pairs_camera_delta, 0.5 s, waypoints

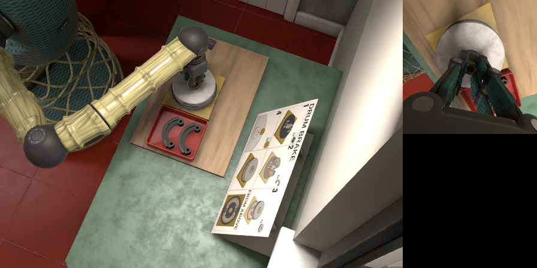R -23 -176 1798, 0 34 94, 47 83 -29, 15. Camera 1766, 1 -34 -94

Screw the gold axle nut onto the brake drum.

position x=+0 y=+2 z=+4 rotation rx=+0.0 ry=+0.0 rz=+0.0 grip=-15
